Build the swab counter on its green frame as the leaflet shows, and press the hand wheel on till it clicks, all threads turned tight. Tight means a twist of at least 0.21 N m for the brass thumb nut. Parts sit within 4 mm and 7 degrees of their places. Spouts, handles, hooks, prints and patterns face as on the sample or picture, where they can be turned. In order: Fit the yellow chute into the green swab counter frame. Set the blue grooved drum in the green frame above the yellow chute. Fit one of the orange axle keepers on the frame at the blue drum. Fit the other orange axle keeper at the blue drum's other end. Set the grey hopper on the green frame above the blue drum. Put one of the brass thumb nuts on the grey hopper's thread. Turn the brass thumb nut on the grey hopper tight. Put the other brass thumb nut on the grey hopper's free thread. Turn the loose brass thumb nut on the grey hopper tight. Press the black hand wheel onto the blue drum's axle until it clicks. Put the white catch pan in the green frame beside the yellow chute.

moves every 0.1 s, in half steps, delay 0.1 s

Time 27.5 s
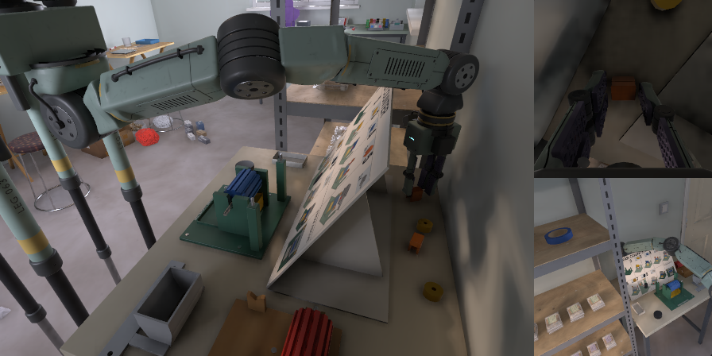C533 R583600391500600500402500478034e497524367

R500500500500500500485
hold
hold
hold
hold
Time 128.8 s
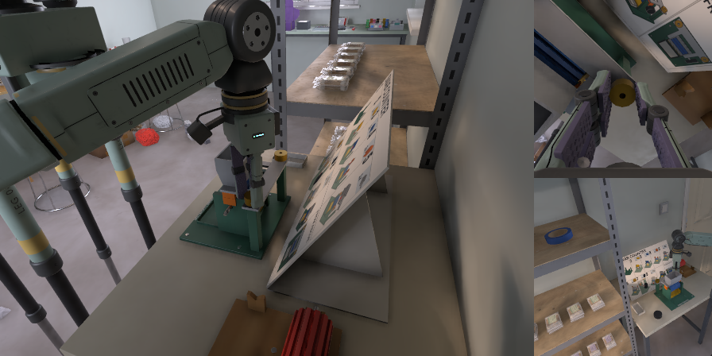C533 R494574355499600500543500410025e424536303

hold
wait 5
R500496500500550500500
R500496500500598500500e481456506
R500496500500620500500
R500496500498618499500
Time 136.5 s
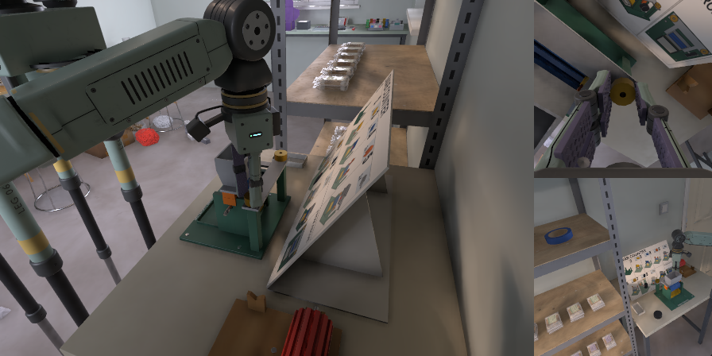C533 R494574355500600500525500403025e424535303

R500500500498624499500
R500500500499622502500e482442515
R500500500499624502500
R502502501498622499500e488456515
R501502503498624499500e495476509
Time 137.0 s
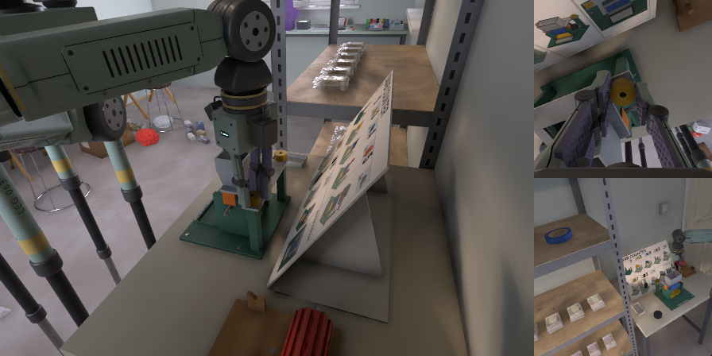C533 R494574355499600501425500434025e419521306

R501502503498624499500e501494503
R501502503500620500500e501494503
R503502503500624500500e504502499
R503502503500622500500e504500501
R504502501500622500500e504504499
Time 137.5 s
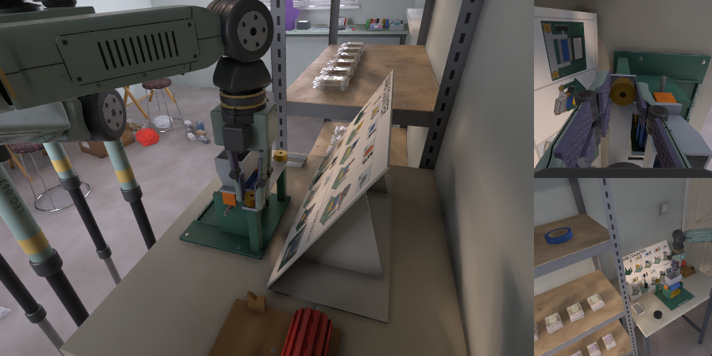C533 R494574355500600500404500529025e417518307

R506502502500622500500e506510496
R506502502500624500500e504502499
R506502502500624500500e504502499
R506502502498624499500e503502499
R506502500498624499500e503502499
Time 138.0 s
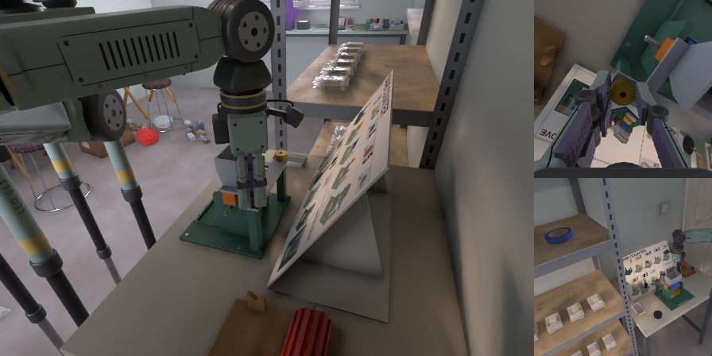C533 R493574355499600500493500600025e418518307

R506502500499624497500e502500501
R506502500498624499500e499494502
R504502499498622499500e503504499
R505502498498624499500e505510498
R505504498498622499500e502500501
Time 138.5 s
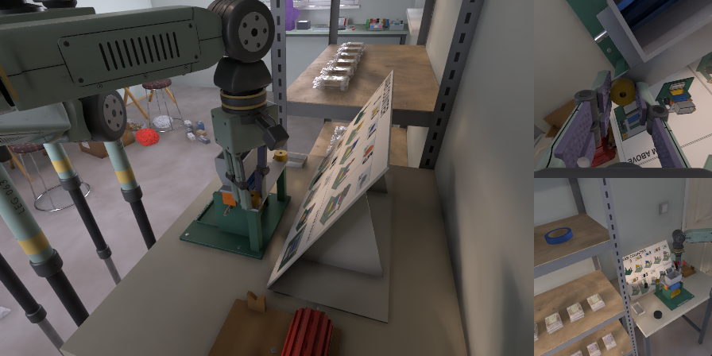C533 R494574355499600501586500551025e417518307

R505504498498624499500e504504499
R505504498497624501500e501488504
R503504497497616501510
R503504499497574501500e496470511
R503502499498528499500
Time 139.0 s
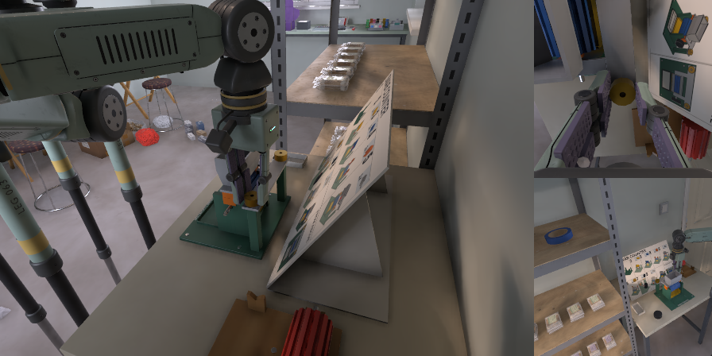C533 R494574355500600500587500450028e417515308

hold
R498498499500492500500
R498500499500450500500
R500502500500406500500
R502502501500382500500
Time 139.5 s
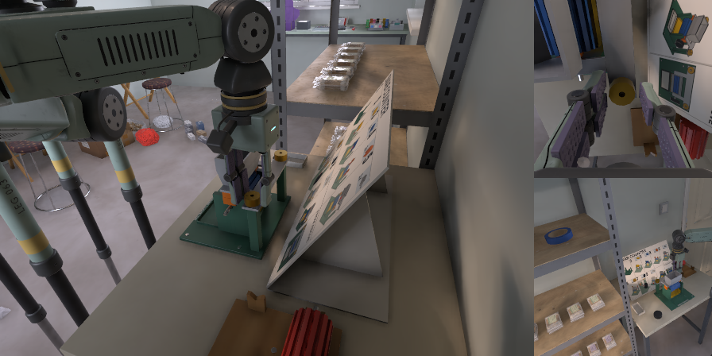C533 R494574355500600500591500458035e417516308

R502500501500378500500e521560482
R500500500500380500500
R500500500500376500500e511528493
R500500500500380500500e504506499
R500500500500380500500e499494502
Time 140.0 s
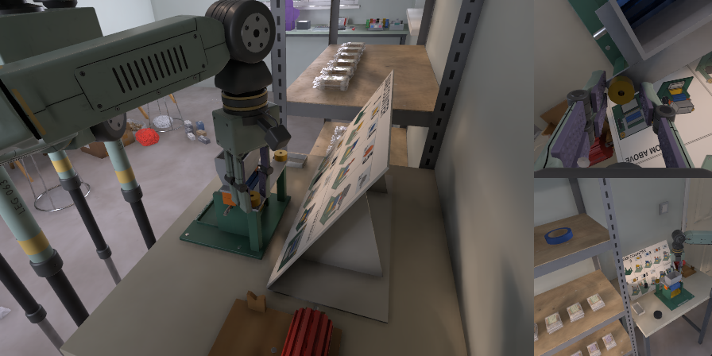C533 R494574355500600500572500569035e421529304

R500500500500378500500e503506499
R500500500500378500500e500498500
R500502500502376501500e497494501
R498500499500378500500e499496502
R500500500500378500500e499494502
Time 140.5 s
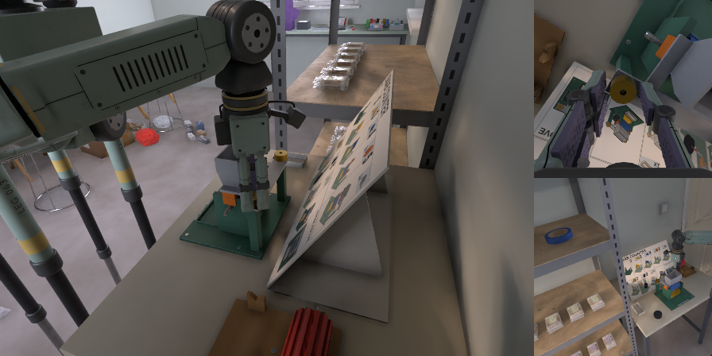C533 R494575355499600500470500595035e421528304

R500500500500380500500e503504499
R500500500502378501500e500500500
R500500500502376501500e501506498
R500500500500376500500e497494501
R500500500500380500500e503506499
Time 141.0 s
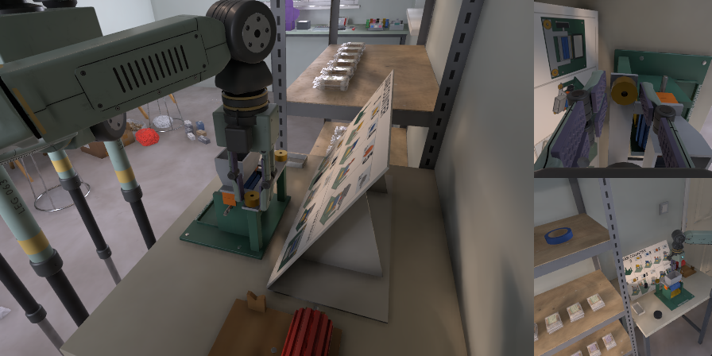C533 R494574355499600500401499516035e421528304

R500500500500380500500e498500499
R500500500502378501500e500500500
R500500500500378500500e498498499
R500500500500378500500e501504498
R500500500500376500500e500500500
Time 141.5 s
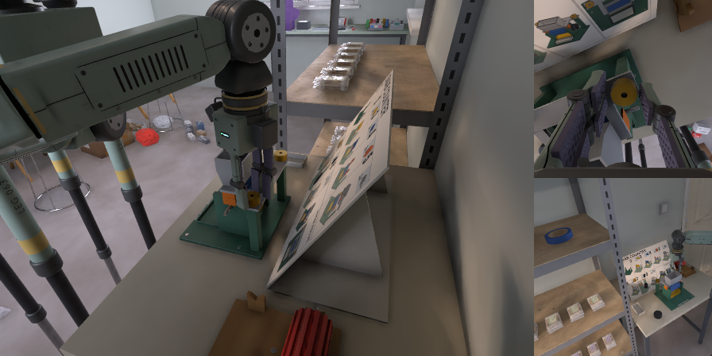C533 R494574355500600500441500419035e421528304

R500500500502378501500
R500500500502378501500e515534495
R500500500500386500483
R500500500500424500500
R500500500500472500500
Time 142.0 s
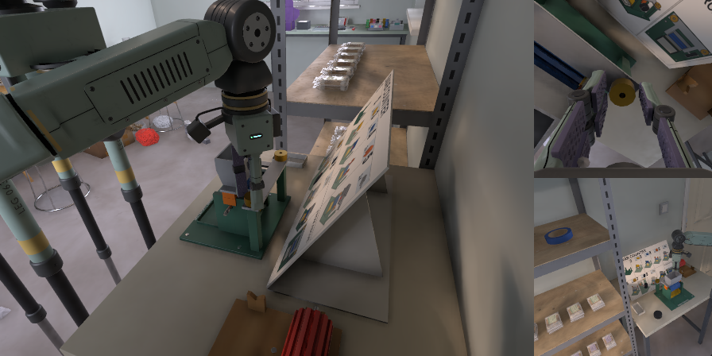C533 R494574355500600500541500409033e423534303

hold
hold
hold
hold
R501500498500500500490
hold
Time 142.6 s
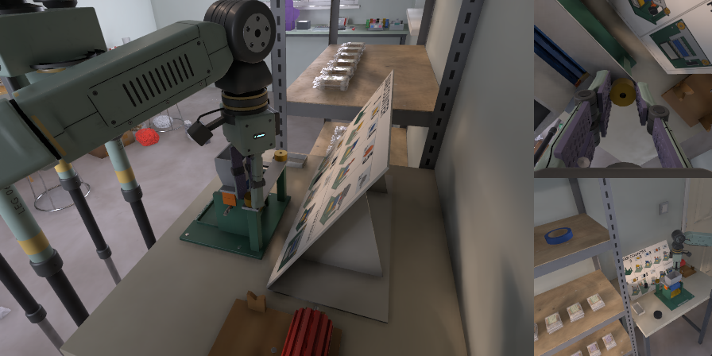C533 R494574355499600500546500411026e424536303

hold
hold
hold
R501500498500550500500
R503500499498600499500
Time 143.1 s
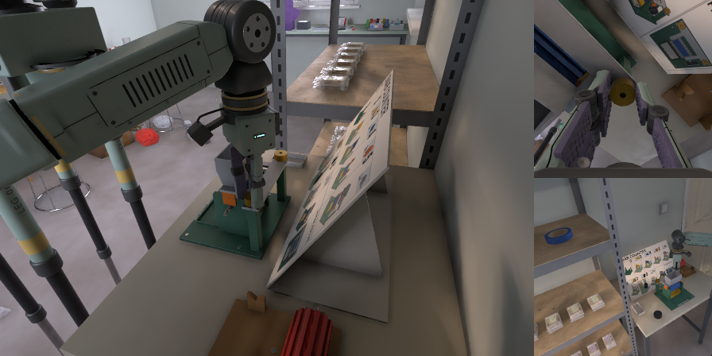C533 R494574355499600500546501411026e424536303

R503500499498622499500
R502500501498622499500e481444512
R502500501498624499500
R502500501498624499500
R502500501498624499500e488456515
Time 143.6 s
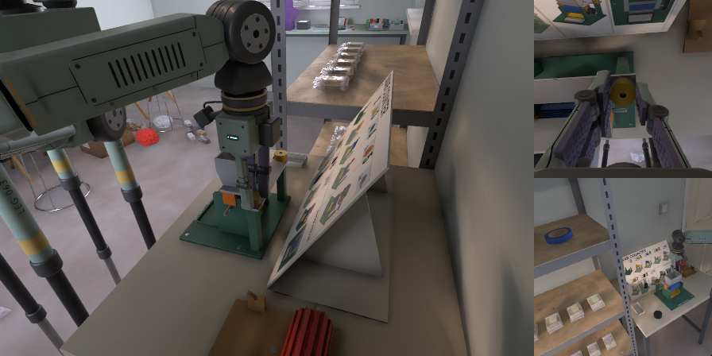C533 R494575355499600500460500408025e419524305

R502500501498622499500e495474509
R502500501498624499500e501494503
R502500501499622502500e501490503
R504500501500622500500e504498501
R504500501500626500500e507508498
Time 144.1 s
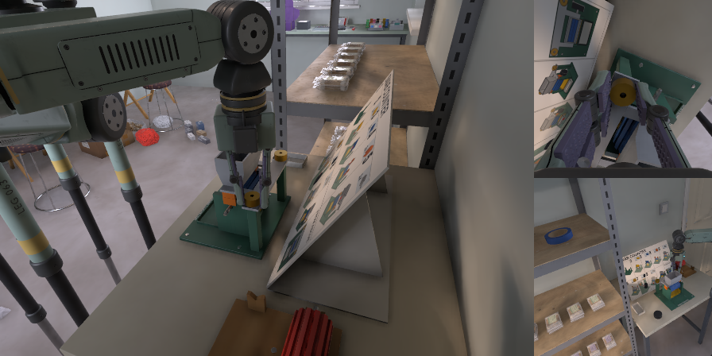C533 R494575355500600500400500506025e417519307

R504500501500624500500e504500501
R504500501498626499500e504502499
R504500501498622499500e504496501
R506500502500622500500e504500499
R506500502500622500500e502498501
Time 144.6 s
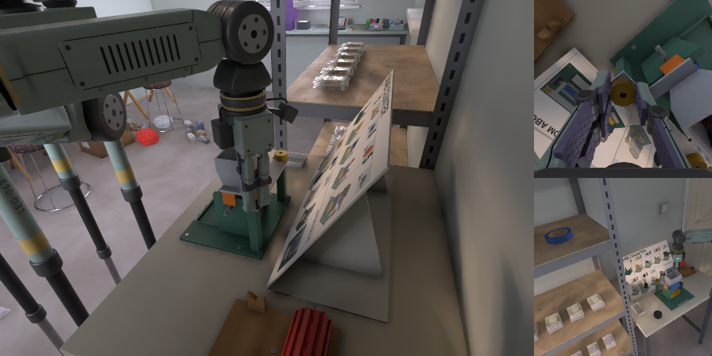C533 R494575355499600500462500592025e418519307

R506500500498624499500e502498501
R504500499498622499500e503504499
R504500499498624499500e499494502
R504500499498622499500e502498501
R504500499498624499500e501494503
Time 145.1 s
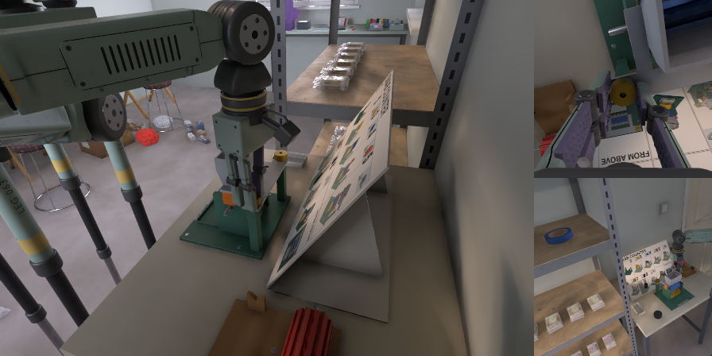C533 R494575355499600501565500576025e418519307

R504500499498626499500e503496503
R504500499497622501500e507506498
R504500499497624501500e503492503
R503500499497616501510
R503500499498574499500
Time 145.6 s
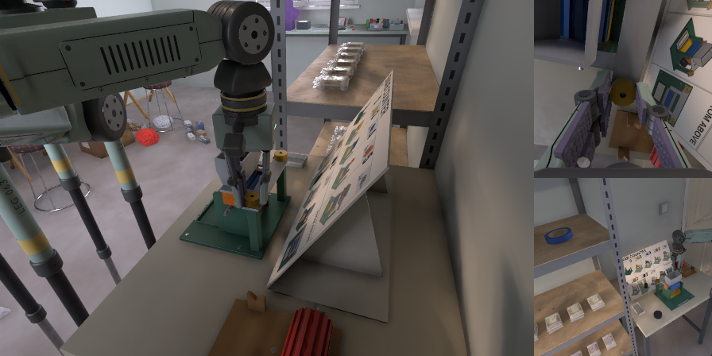C533 R494575355500600501597501475025e417518307

R503500499498532499500
hold
R500500500500492500500e504510495
R500500500502452501500e509532486
R500500500502408501500
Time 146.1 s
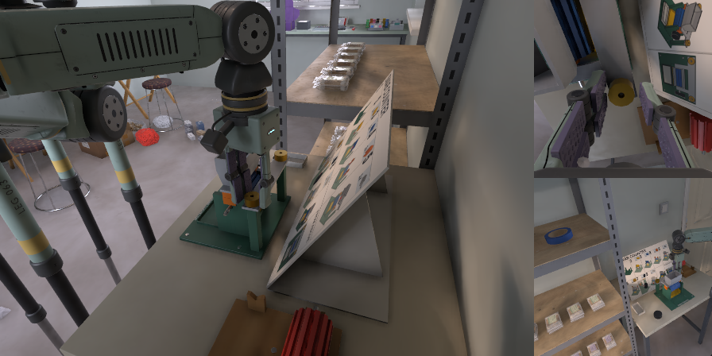C533 R494575355500600500584500446036e417514309

R500502500500386500500
R500502500500380500500
R500500500500382500500e520554486
R500500500500382500500e511528493
R500500500500384500500e505512498
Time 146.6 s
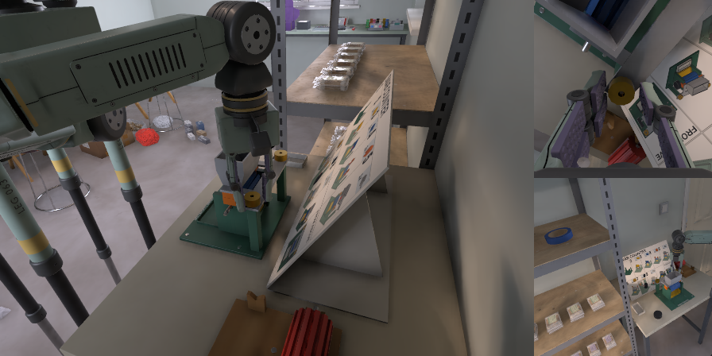C533 R494575355499600500592500538036e421527304

R500500500500382500500e500498500
R500500500500382500500e503506499
R500500500500380500500e497492501
R499500502502384501500
R500500500502380501500e496498499
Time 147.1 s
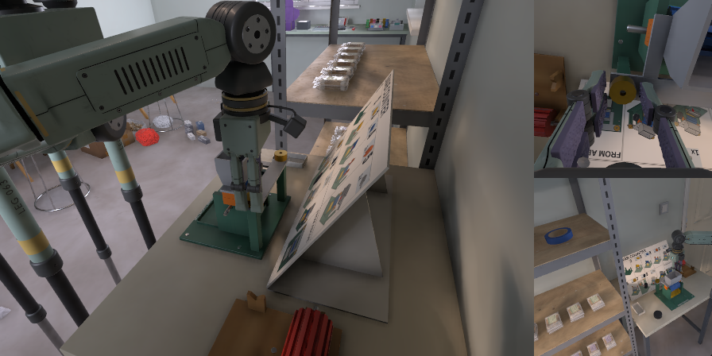C533 R494575355499600500512500599036e421529304

R500502500502382501500e498500499
R500500500500382500500e496492501
R500500500501380498500e500504500
R500500500501382498500e497496501
R500500500500384500500e501504498
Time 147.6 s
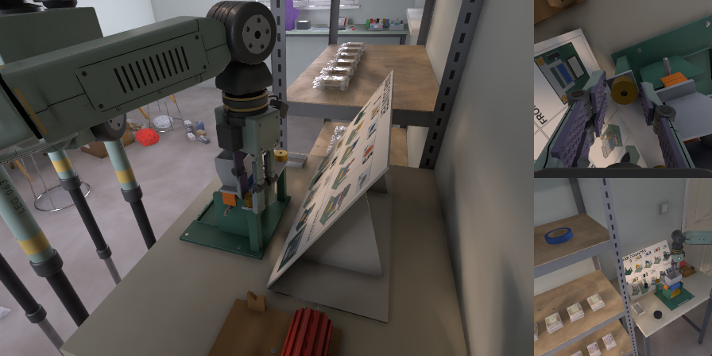C533 R494575355500600500418500557036e421529304

R500500500500382500500e499494502
R500500500502380501500e499496502
R500498500500380500500e499494502
R500500500500384500500e501504498
R500500500500388500476e500500500
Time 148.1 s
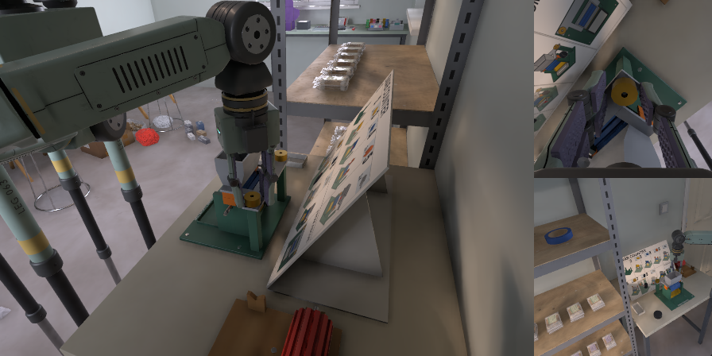C533 R494575355500600500410500456036e421528304

R500500500500430500500
R500500500500474500500
hold
hold
hold
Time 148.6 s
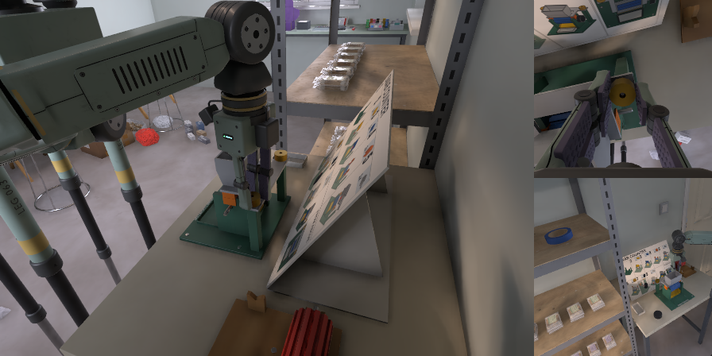C533 R494575355500600500445499416026e421529304

hold
hold
hold
hold
R501500503500542500500
R501500503500584500500e486460510
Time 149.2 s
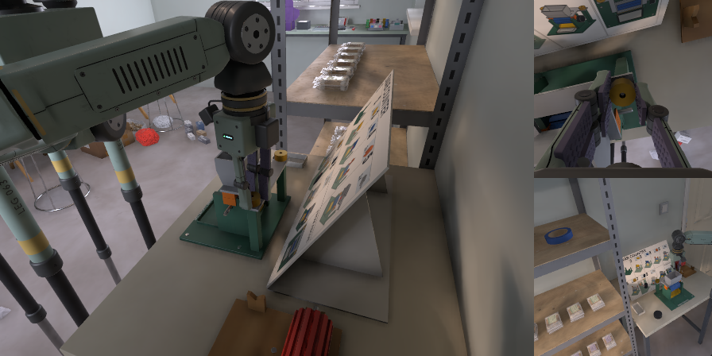C533 R494575355499600500445499416025e421529304

R501500503500604500500
R503500503500606500500
R503500503500608500500e493472508
R504500501500608500500e498484506
R504500501500608500500e503504499
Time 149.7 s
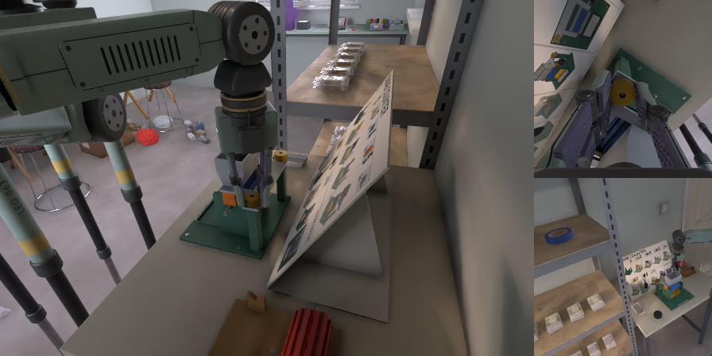C533 R494575355499600500403499476025e418519307

R504500501498608499500e502498501
R506500502498606499500e505504498
R506500502498606499500e502494501
R506500502501608498500e503504499
R506500500499606497500e497494501
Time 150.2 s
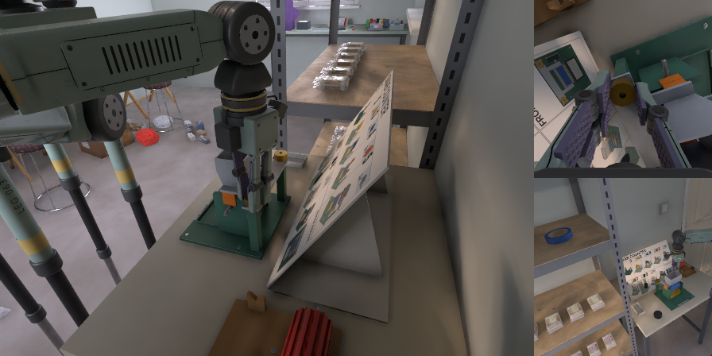C533 R493575355499600500431499573025e418519307

R506500500499606497500e501504498
R506500500499606497500e499496502
R506500500498608499500e503502499
R504500499498608499500e499492504
R504500499496604499500e503504499
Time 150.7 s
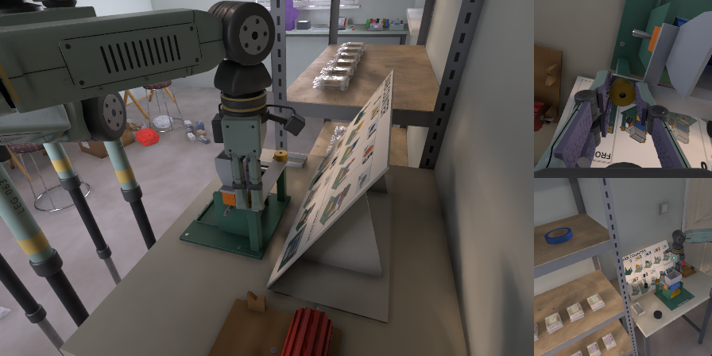C533 R494575355499600501509499600025e418519307

R504500499496602499500
R505500498498580499500e498484506
R505500498498556499500e502498501
R505500498498544499500e506516494
R503500499498540499500
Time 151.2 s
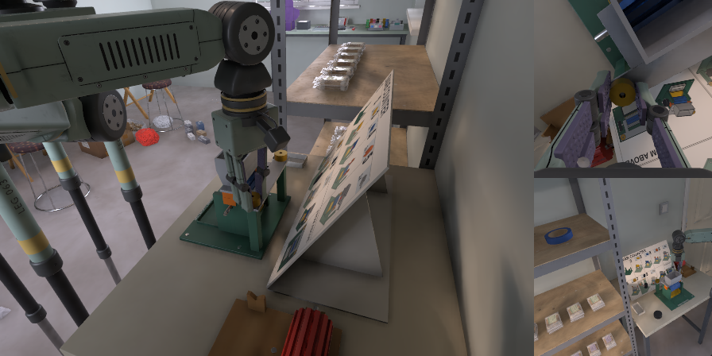C533 R494575355499600500581500559025e417518307

R503500499500526500500
R503500499500512500500
hold
hold
R503500499498514499500
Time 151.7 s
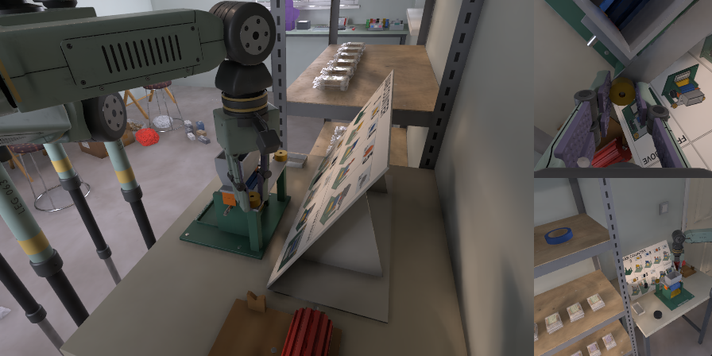C533 R494575355499600500590501544025e418518307

R503500499498524499500
R503500499500520500500
hold
hold
R502498501498514499500e501502498
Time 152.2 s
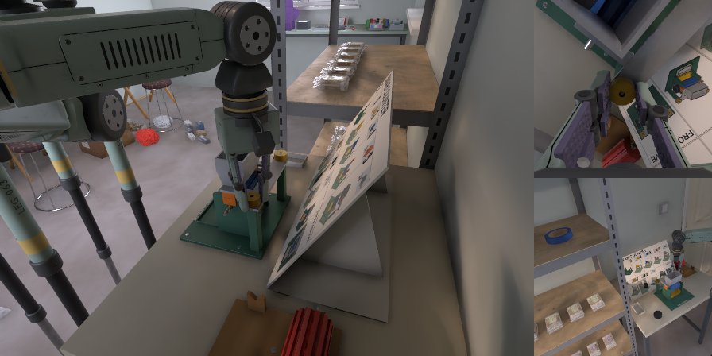C533 R494575355499600501594501534026e417517308

R502498501498524499500e502510494
R502500501500520500500
hold
hold
R502500501499514497500
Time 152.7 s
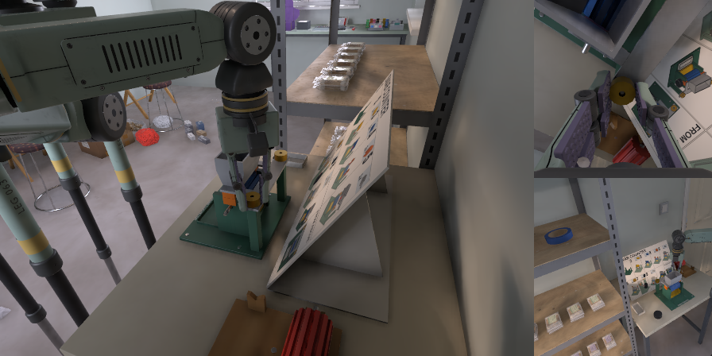C533 R494575355499600500597501524026e418518307

R502500501499524497500
R502500501500520500500
hold
hold
R501500503500514500500e505516493
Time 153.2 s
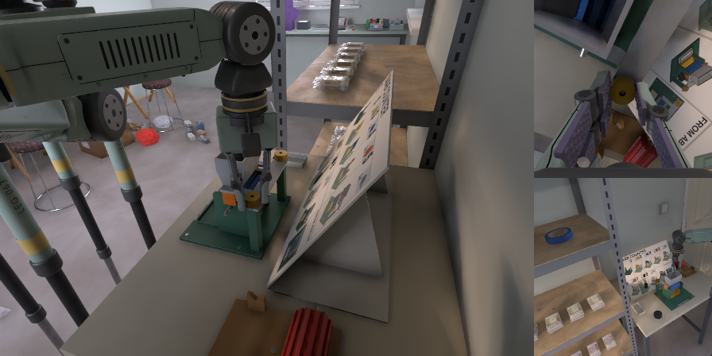C533 R494575355499600500599501513025e417517308

R501500503500522500500e508528490
R501500503500518500500
hold
hold
R503500503501514498500
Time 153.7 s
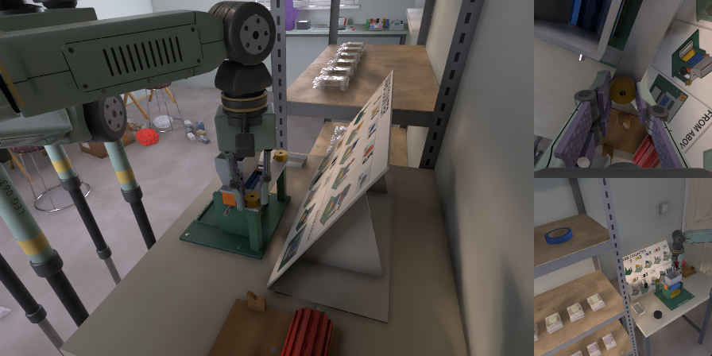C533 R494575354499600500600501504025e418520307

R503500503501524498500
R503500503501520498500
hold
hold
R500500500500500500500
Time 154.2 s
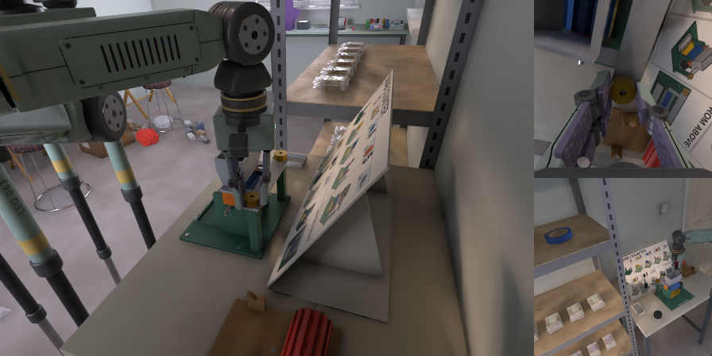C533 R494575354499600499600501494025e418518307

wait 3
R502500501500500500510
hold
R500500500
hold
hold
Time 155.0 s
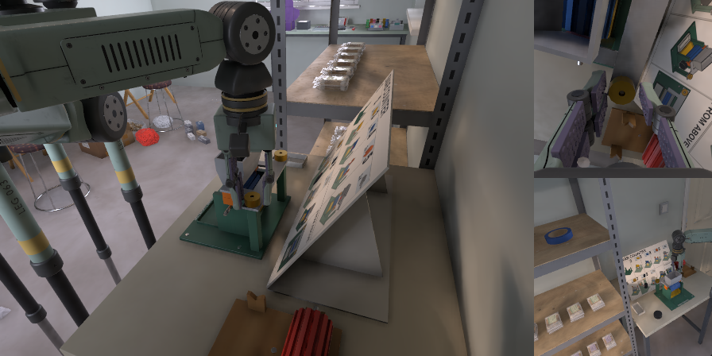C533 R494575355499600499600501494035e418518307

hold
hold
hold
R500502500500504500500
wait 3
R501486503
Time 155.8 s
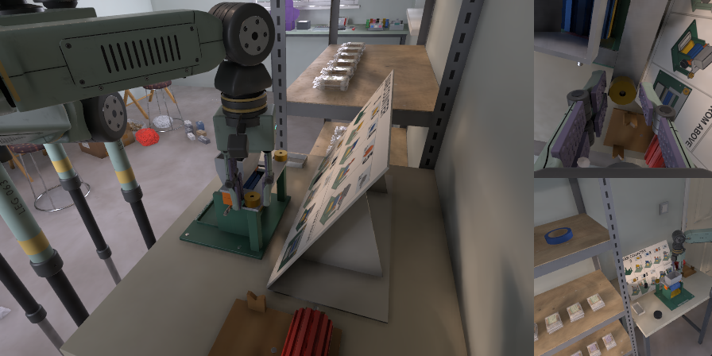C533 R494575354499600499600501492035e417518307

R501466503
R502438501
R500418500
R498410499
R498420499
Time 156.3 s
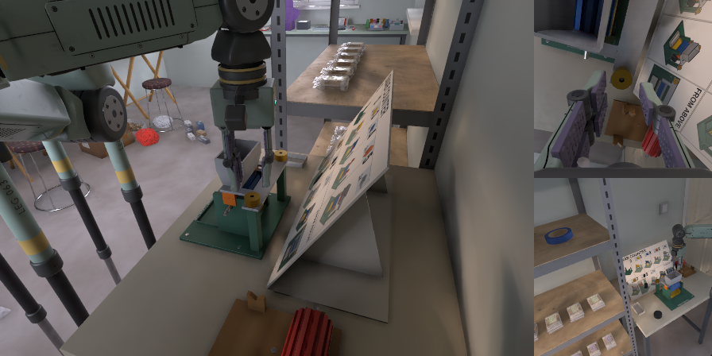C533 R494563355500600499600500492035e417513309

R499448497500502500500
R501474498
hold
hold
hold
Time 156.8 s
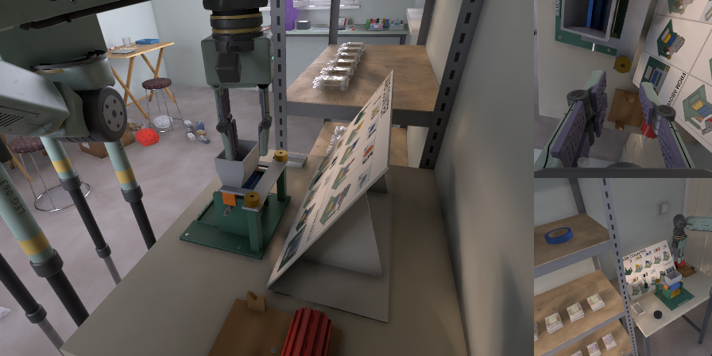C533 R494551355500600499600500491035e417508312

Re509514493
Re516530485
Re516528487
hold
hold
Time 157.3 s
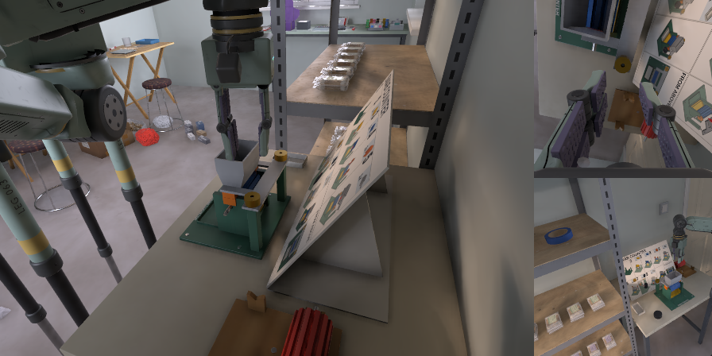C533 R494551354500600499600500491035e419512310

hold
B498503497
B496508493
B493513487
B490518483
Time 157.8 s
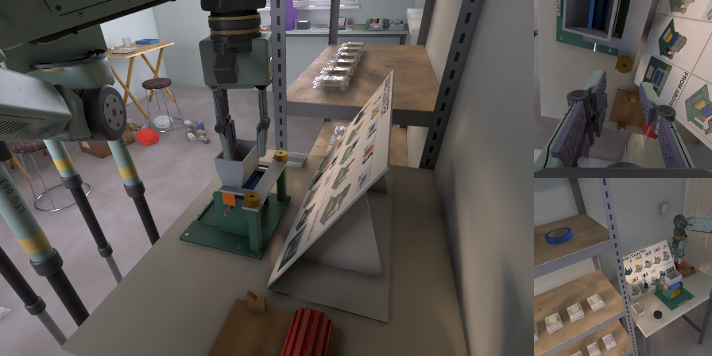C533 R493551355500600499599500490035e418513310

B487523479
B485528475
B483531471
B481535468
B480538464
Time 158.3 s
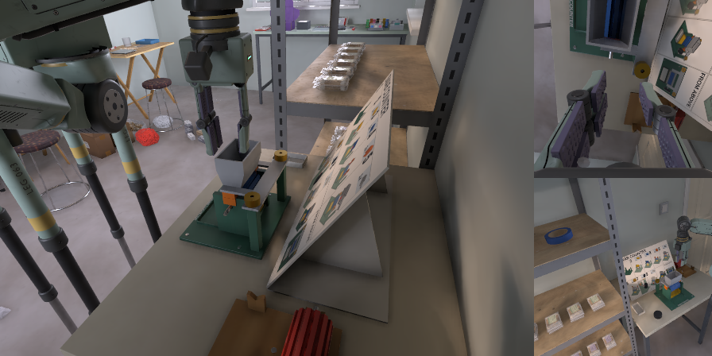C533 R485551359500600499598500481035e408513320

B479541462
B478542461
R500500500 B477543460
B476545458
B476546458
